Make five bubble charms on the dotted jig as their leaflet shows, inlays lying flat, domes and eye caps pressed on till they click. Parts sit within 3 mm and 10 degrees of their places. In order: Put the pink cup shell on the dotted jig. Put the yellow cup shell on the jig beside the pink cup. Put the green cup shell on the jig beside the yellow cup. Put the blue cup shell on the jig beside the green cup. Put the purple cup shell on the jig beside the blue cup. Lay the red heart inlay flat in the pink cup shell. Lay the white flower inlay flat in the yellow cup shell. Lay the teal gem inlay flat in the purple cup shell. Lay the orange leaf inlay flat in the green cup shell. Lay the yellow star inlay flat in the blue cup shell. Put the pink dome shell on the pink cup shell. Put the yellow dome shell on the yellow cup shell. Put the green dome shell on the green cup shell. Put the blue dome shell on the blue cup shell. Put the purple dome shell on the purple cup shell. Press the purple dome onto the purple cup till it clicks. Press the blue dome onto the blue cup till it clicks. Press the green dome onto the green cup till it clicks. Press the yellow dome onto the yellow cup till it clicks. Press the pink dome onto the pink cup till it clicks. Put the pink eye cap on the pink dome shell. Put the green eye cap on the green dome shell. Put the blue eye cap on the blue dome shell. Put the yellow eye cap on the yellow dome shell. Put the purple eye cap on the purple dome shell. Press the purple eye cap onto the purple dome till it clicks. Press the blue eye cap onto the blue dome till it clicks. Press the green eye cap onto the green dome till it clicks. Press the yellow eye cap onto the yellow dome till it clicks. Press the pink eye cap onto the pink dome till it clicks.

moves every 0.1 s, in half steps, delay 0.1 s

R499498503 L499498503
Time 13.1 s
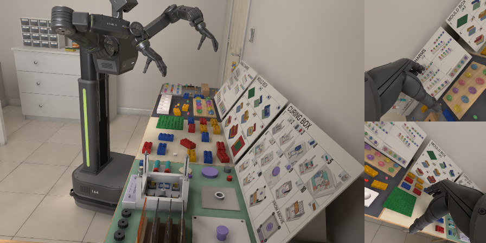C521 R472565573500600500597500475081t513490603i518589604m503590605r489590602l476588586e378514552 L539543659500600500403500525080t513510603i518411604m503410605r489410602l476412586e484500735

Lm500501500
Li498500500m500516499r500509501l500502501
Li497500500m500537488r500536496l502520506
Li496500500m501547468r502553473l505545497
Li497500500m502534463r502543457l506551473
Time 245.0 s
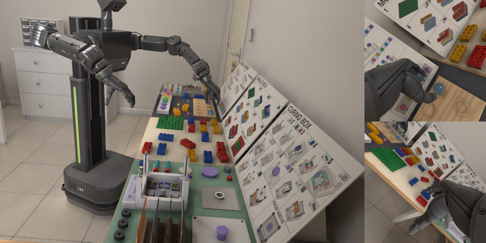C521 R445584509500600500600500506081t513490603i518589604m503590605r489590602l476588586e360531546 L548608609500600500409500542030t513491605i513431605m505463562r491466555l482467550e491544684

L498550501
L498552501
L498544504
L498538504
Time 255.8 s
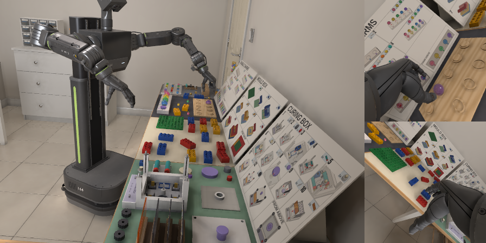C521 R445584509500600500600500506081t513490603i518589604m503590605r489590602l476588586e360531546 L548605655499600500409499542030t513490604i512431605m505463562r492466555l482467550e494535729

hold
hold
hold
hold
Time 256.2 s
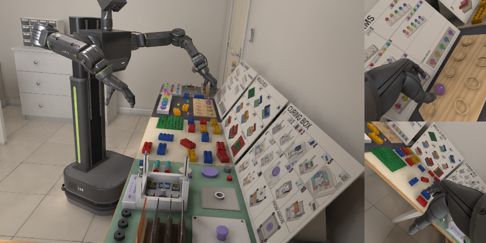C521 R445584509500600500600500506081t513490603i518589604m503590605r489590602l476588586e360531546 L549606655500600500409500542030t513490604i512431605m505463562r492466555l482467550e495536729

L498500501
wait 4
L498510504
L498522504
L498536504e503514491
L499546503e504518488
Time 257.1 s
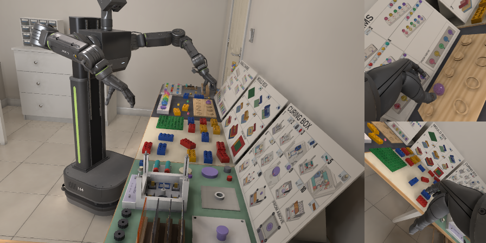C521 R445584509500600500600500506081t513490603i518589604m503590605r489590602l476588586e360531546 L549608655500600500409500542030t513490604i512431605m505463562r492466555l482467550e495537729

L499550503499500498500
L499552503
L499546503e503538498
L498538501e503538498
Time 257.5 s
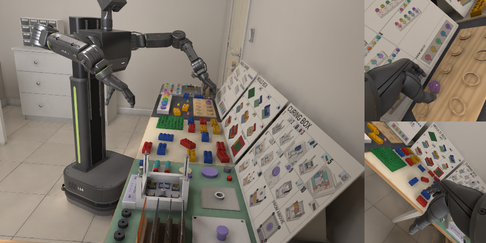C521 R445584509500600500600500506081t513490603i518589604m503590605r489590602l476588586e360531546 L549616656500600500409500542030t513490604i512431605m505463562r492466555l482467550e496541727

L499528503
L499520503
hold
hold
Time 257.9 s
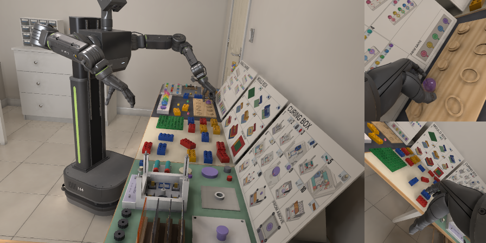C521 R445584509500600500600500506081t513490603i518589604m503590605r489590602l476588586e360531546 L549620656500600500409500542030t513490604i512431605m505463562r492466555l482467550e496544727

hold
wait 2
Lt500497500i500503500
Lt500495500i500505500
Lt500495500i500505500
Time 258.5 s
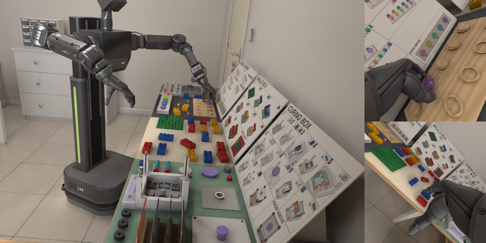C521 R445584509500600500600500506081t513490603i518589604m503590605r489590602l476588586e360531546 L549621656500600500409500542028t513489604i512433605m505463562r492466555l482467550e496545727

Lt500496500i500505500
Lt500496500i500505500
Lt500496500i500505500
Lt500499500i500501500
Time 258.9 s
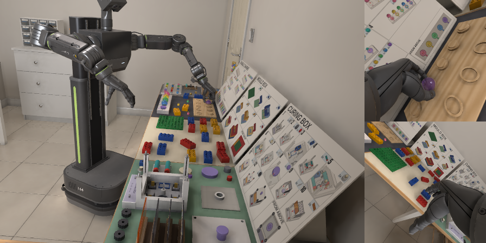C521 R445584509500600500600500506081t513490603i518589604m503590605r489590602l476588586e360531546 L549621656500600500409500542021t513484604i512438605m506463562r492466555l482467550e496545727

Lt500497499i501505499
Lt500493499i501508499m500500497r500500498l500500498
hold
Lt501492499i501507499r500500498l501500498
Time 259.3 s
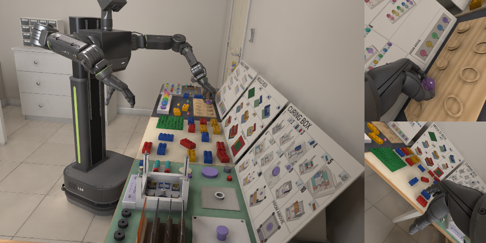C521 R445584509500600500600500506081t513490603i518589604m503590605r489590602l476588586e360531546 L549621656500600500409500542019t513484604i513440605m506463560r492466554l482467549e496545727

Lt501492499i501508498m500500497r500500498l501500498
Lr500500498
Lm500500497r500500498l500500498
hold
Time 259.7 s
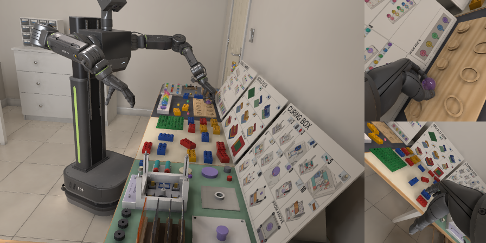C521 R445584509500600500600500506081t513490603i518589604m503590605r489590602l476588586e360531546 L549621656500600500409500542019t513484604i513441605m506463557r492466552l483467547e496545727

Lm500500498r500500498l500500498
hold
hold
L498500501
Lt501491499m500499499r499499499l500499500
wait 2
L499486503
L498470501t501492499r500499499l500499499
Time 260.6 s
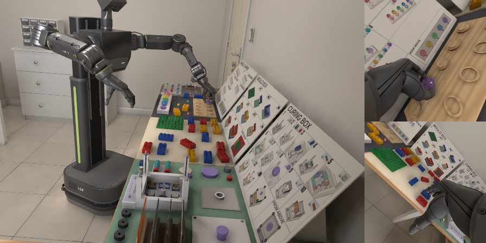C521 R445584509500600500600500506081t513490603i518589604m503590605r489590602l476588586e360531546 L549621655500600500409500542019t513484605i513440605m506462554r491465549l482466545e496545727

L491442497
L478420488
L450414471
L422420450e497454488
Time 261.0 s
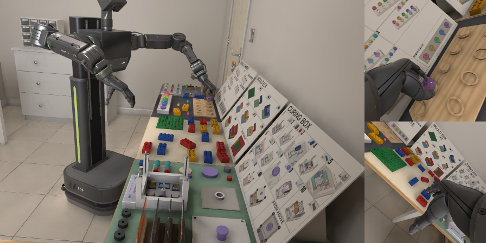C521 R445584509500600500600500506081t513490603i518589604m503590605r489590602l476588586e360531546 L547613654501600500409501542019t513484605i513441605m506462554r491464548l482465544e495540729

L397440433e499458472
L384458425e502468456
L377474420e503476443
L374484417e504484433
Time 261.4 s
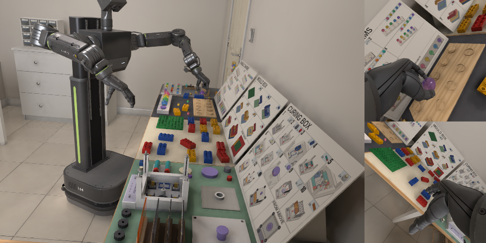C521 R444584509500600500600500506081t513490603i518589604m503590605r489590602l476588586e360531546 L535604646501600500409501542019t513484605i513441605m506462554r491464548l482465544e495536726

L374492417e503486420
L374496417e501492413
L373500418e497492404
L373500418e492496396
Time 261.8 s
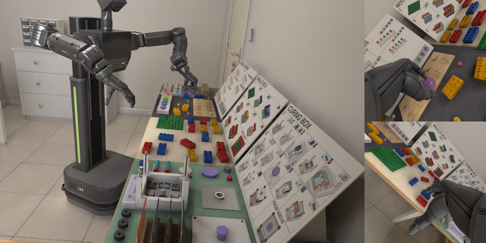C521 R445584509500600500600500506081t513490603i518589604m503590605r489590602l476588586e360531546 L516602633501600500409501541019t513484605i513441605m506462554r491464548l482465544e495533716

L373502418e483482389
L374504420e468464378
L384508425e458458377
L398512435e459474389
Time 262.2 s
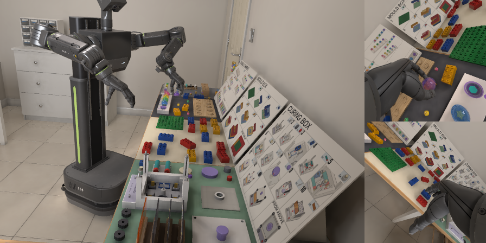C521 R445584509500600500600500506081t513490603i518589604m503590605r489590602l476588586e360531546 L497602620501600500409501542019t513484605i513441605m506462554r491464548l482465544e494531699

L423518452e469492420
L450524471e481510445
L474526486e491516468
L488524496
